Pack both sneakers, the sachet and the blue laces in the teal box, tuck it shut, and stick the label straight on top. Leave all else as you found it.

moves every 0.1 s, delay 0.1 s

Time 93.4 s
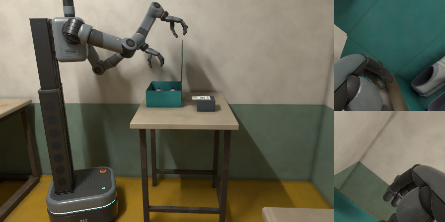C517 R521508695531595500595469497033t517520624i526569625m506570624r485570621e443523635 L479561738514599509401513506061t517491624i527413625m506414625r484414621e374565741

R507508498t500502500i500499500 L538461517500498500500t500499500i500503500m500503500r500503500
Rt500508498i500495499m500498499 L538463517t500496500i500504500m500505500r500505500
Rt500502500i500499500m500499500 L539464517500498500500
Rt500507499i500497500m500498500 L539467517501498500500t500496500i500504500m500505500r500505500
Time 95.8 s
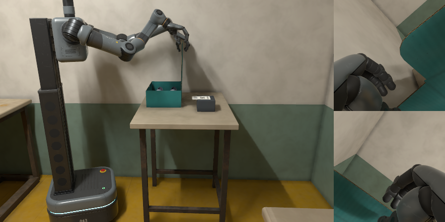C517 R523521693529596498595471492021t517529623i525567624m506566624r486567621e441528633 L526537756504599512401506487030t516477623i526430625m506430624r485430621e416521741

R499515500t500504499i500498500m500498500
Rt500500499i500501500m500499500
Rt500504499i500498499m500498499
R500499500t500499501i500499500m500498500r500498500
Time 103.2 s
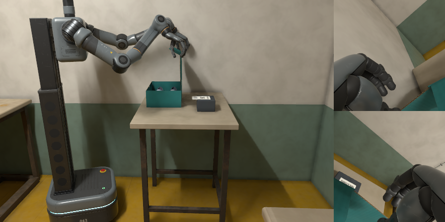C517 R515537652502599487596494471030t517524623i526570625m506570624r485571621e435543616 L526537756504599512401506487030t516477623i526430625m506430624r485430621e416521741

R499499499500500500500
hold
R501501500 L499501500
R505508498501500501500 L497507500499499502500
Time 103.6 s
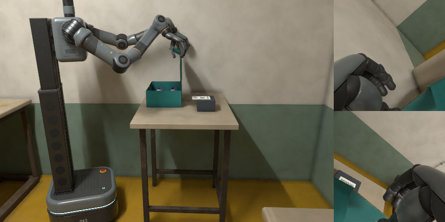C517 R515537651502599487596495471030t517523624i526570625m506570624r485571621e435543616 L525537756504599512401506487030t516477623i526430625m506430624r485430621e416521741

R507516496501500502500t500502500i500498500m500498500r500498500 L496515500499499503500t500498500i500502500m500502500r500502500
R507523495502501502500t500504500m500499500 L496521500498498502500t501498500i500501500m500501500
R506527495503502501500t500502500m500498500 L498524500496497500500t501494499i500503499m500501500r500504500
R503527497504503499500m500499500r500497500 L499524501496497500500t500497500i500503500m500504500
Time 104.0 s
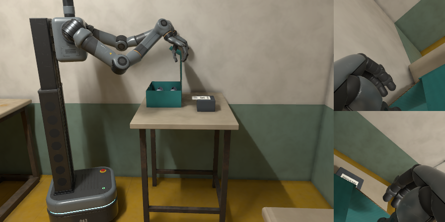C517 R517545650499599490595498470027t517526624i526569625m506569624r485569621e434544615 L524544756501600510401502485028t517475623i526431624m506431624r485431621e415523741

R500525499505503498500t500504499i500497499m500498500r500495500 L499523502496497500500t500499500i500501500m500501500r500504500
R500522500504503499500t500503500i500495500m500496500r500496500 L500519502496497499500t500501501m500501501r500501500
R500518499503503499500i500498500m500499500 L500517501497498499500t500502500m500499500r500502500
R500510499t500500501m500499500 L500510500498499499500t500497500i500502500m500501500
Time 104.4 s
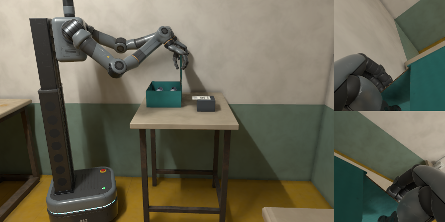C517 R518555649500600496594498466021t517529623i525565624m506566624r486565621e429549614 L524553756501600504402502480024t517473623i525433624m506432625r486435621e414527740

Rt500501500i500499500m500499500 L500503500t500499500i500501500m500503500
Rt500505499i500497500m500498500 L500499500500500500500i500499500m500501500
R499500500t500504500i500496500m500496500r500497500 Lt500496499i500502499m500502499r500503500
Rt500504500i500495500m500495500r500496500 Lt500496500i500504500m500505500r500504500
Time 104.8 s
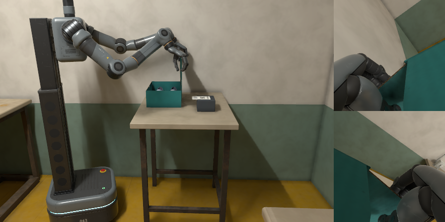C517 R518557649501600496594498465015t517532623i525563625m506564624r486564621e428551614 L524555756502600503402502480021t517471623i525433624m506434624r486436621e414528740

Rt500503500i500495500m500495500r500496500 Li500503500r500504500
Rt500504500i500495500m500495500r500496500 Lt500498501i500502501r500504500
Rt500504500i500495500m500495500r500496500 Lt500497501i500503501m500505500r500504500
Rt500504500i500495500m500495500r500498500 Lt500496500i500504500m500505500r500505500
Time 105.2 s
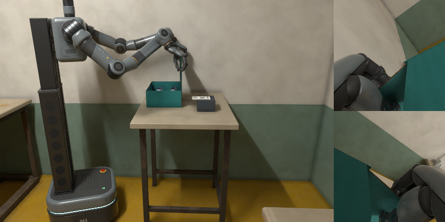C517 R518557649501600496594498465007t517535624i524558625m506559625r486560621e428551614 L524555756501600503402502480014t517468624i525436625m506439625r486441621e414528740

Rt500499500i500495500m500495500r500501500 Lt500495500i499506500m500505500r500505500
Ri500495500m500495500 Li499506500m500505500r500499500
Rt500504499i500499499m500500499r500499500 Lt500499500i500505500m500505500r500499500
Rt501510497i500498498m500500499r500499500 Li499506500m500504500
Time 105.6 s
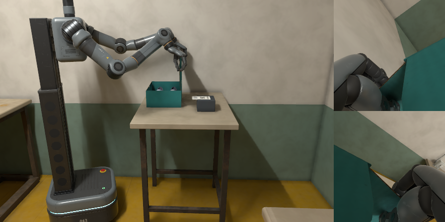C517 R518557649501600496594498465002t517534624i524552625m506554625r486560621e428551614 L524555756502600503402502480004t517465624i524444625m506446625r486442621e414528740

Rt501509498i500500499m500501499 Lt500495498i500502499m500501499r500501499
Rt501505499m500499499r500499499 Lt501490497i500503498r500502499
Rt501505499i500499500m500498499r500498499 Lt501487496i500503497m500502498
Rt501505498i500498499m500497499 Lt501489497
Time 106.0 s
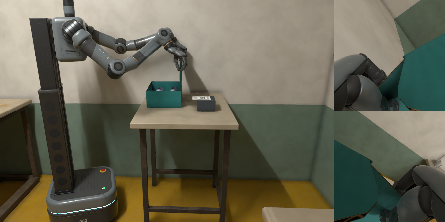C517 R518557649501600496594498465000t517538623i524552624m506556624r486560621e428551614 L524555756501600503402502480000t517463623i524447624m506446625r486442621e414528740

Rt500507498i500497499r500499500 Li500502499m500504498
Lt501491497
Rm500497499
Rr500498499
Ri500497499
R500500500501501500500t501505498 L500500500500499500500
R498500500503503499500t501507498r500499500 L498500500498497499500
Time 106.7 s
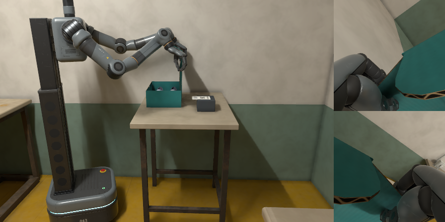C517 R518557649501600497594498465000t517538623i524552624m506555625r486559621e428551614 L524555756501600503402502480000t517462623i524448623m506446625r486442621e414528740

R495500500504506498500t501508498i500497499 L495500500496494498500
R492500501506510496500t501509497i500496498m500497498 L492500500493490497500
R489500501509514495500 L490500500491486497500
R488500502510515495500m500496498e489510502 L489500500490485497500
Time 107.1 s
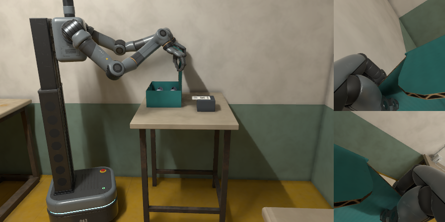C517 R516557650506600504589497455000t516538623i524551623m506555624r486560621e424554615 L522555756505600496405503469000t517462623i524448623m506446624r486442621e411533740

R488500502510516495500i500496499m500496499r500498499 L489501500490485496500e489516503
R488500503509516494500 L489501499491484495500e486517506
R488500505509516493500e489508502 L488501498491484495500e486517503
R488501507508516493500e492506498 L487501497491485495500e486518502
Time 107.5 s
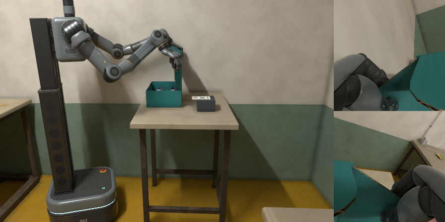C517 R511557651517597515576497435000t516538623i524551624m506555624r486559621e419558616 L517555756514598484415503448000t516462623i524448623m506446624r486442621e405541742

R489501507508516493500e493506500 L488501495491485494500e485517502
R489501508508516493500e495504499 L489501494492484494500e485517499
R488501510508516492500e494504500 L488501493492484494500e485516499
R488501513507515490500t503509498r500500501 L487501490492485492500e483517499
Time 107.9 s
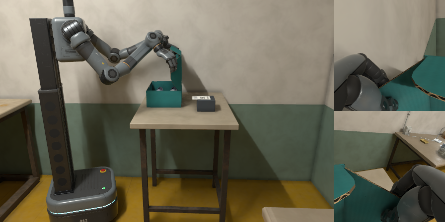C517 R507557654532593520558498418000t516538623i524551624m506555624r486559620e417560616 L513555753527593476429502429000t516461623i524447623m506446624r487443621e399548742

R487501518507513489500 L487501487491487490500e481520496
R488501524508512488500 L486501482491488489500t502493498i500504499e479520494
R488502527507510487500i499493497r500498499 L486502479491489489500e478519496
R485506525505507487500 L485504478493491490500t501494498i499507497e476517499
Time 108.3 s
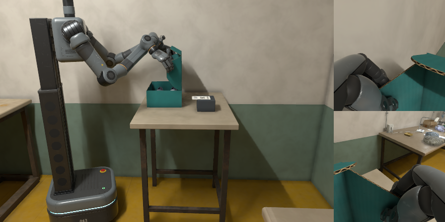C517 R503557661549585521542499409000t517539623i524554625m506554624r486559621e413562619 L508555748543586472443502418000t517461623i524445624m506447624r487444620e392555741

R481511519504504489500m500499500 L483508479494494491500e474515501
R476516511502501490500i499492496m500501500 L478513486i499507497m500500501e472515502
R474520505500500490500t500507498i499491497m500500499 L475517495499500498500e471515501
R476523501499500488500 L476519499500501499500e471513500
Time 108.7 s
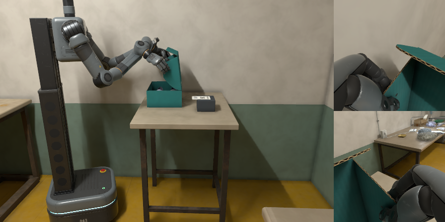C517 R496561669564574521535497406000t519539624i524556625m506552623r487557620e406566620 L500558741556578470452501412000t519462623i524443625m506449623r487444620e381562741

R479523501499499485500 L480520500500501499500t499494498m500501499e473511498
R481524501499499484500 L483521501500501498500e474512492
R482525500499499483500 L484522502499501497500
R484525498498498482500e483504481 L485524503499501494500
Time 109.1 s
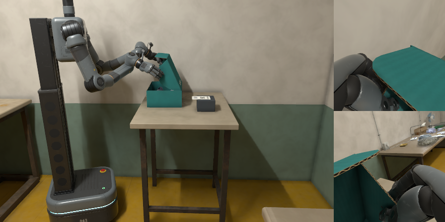C517 R486570669581556519532487406000t518538624i524556625m506552622r487557620e395570610 L490567741559575470452502412000t518462623i524443624m506449623r487444620e366568739

R487523498498498483500 L486524504500501491500
R490518499498498487500 L488521504500501491500
R494511499499498492500 L492516503500501493500i499509497
R497506499500499496500 L496510502
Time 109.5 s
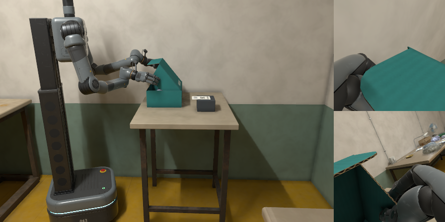C517 R481578669590539520530478407000t518538624i524555625m506552622r487557620e391571605 L485574743567568469452507412000t518462623i524444624m506449623r487444620e356571738

L498506502500500499500
hold
R500499501
hold
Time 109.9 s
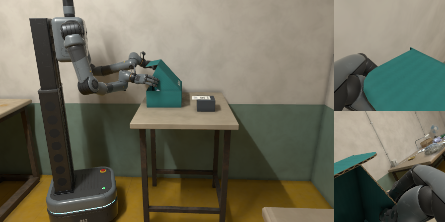C517 R481579668591535520529477407000t518537624i524555625m506552622r487557620e391571604 L484576743569565468452508412000t518462623i524444624m506449623r487444620e352571736

hold
L500500500500500500500 B500500500
hold
hold
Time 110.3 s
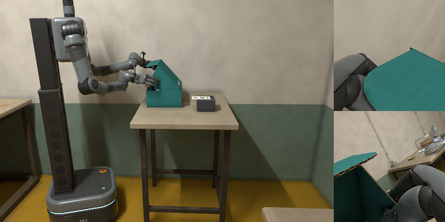C517 R481579668591535520529477407000t518537624i524555625m506552622r487557620e391571604 L484576743570564469453508412000t518462623i524444624m506449623r487444620e352571736

R499500501499499500500
Rt499508497i499491496m500500501 L500500500500500500500
hold
R500500500
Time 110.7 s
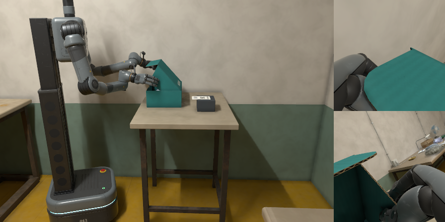C517 R481579669591535520530476408000t518537624i524555625m506552623r487557620e391571604 L484576743570564469453508412000t518462623i524444624m506449623r487444620e352572736

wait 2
Lt500496499i500505499
Lt501500500i500501500
Lt500501500i500499500m500499500r500499500
Lt500502500i500498500m500498500r500498500
L500500500t499502500i500498500m500497500r500497500
Lt500503500i500497500m500496500r500496500
Lt499507500i501492500m500489501r499493500
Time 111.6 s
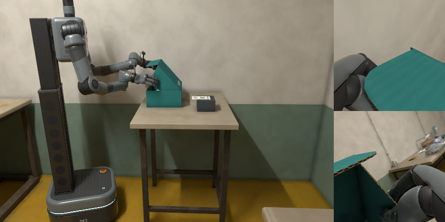C517 R481579668591535520530476408000t518537624i524555625m506552623r487557620e391571604 L484576743570564469453508412004t518464623i524442625m506447623r486442620e352571736

Li501492500m500490501
Li500495500m500492501
Li500499500r500498501
L494501502500501501500
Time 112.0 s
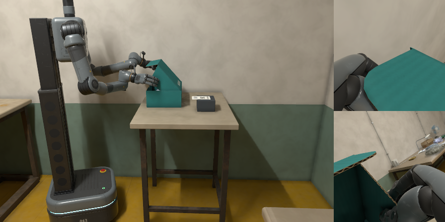C517 R481579668591535520530476408000t518537624i524555625m506552623r487557620e391571604 L484576743570564469453508412019t517471623i525434625m506437624r486436620e352571736

L485502505501501501500m500499500
L473498508502501502500t500501500i500499500m500498500r500499500
L463490510504501503500
L463481509507501505500t500504500i500497500m500496500r500497500e474495515
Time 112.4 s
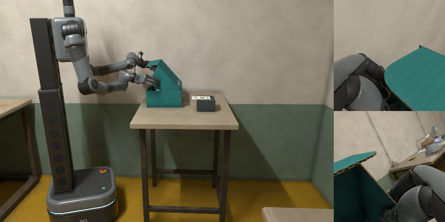C517 R481579668591535520530476408000t518537624i524555625m506552623r487557620e391571604 L478576745568566469452509413020t517471623i525435625m506435624r486434621e347571737

L474473506511501508500m500497500e491494519
L486469502513501510500t500505500i500495500m500495500r500495500e509494520
L495469498513502510500
L500469495512503510500t500505500i500495500m500496500r500495500
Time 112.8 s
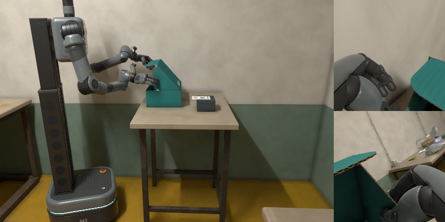C517 R480579669591535520530476408000t518537624i524554625m506552623r487557620e391571604 L466566748561576478449516415028t517475623i525431625m506431624r485431621e342569744

R500500500 L502470493511504510500m500497500
L504473491511506510500t500505500i500496500m500496500r500496500
L506477488510508510500t500504500i500496500m500496500r500496500
L509480485508511510500t500505500i500496500m500496500r500496500
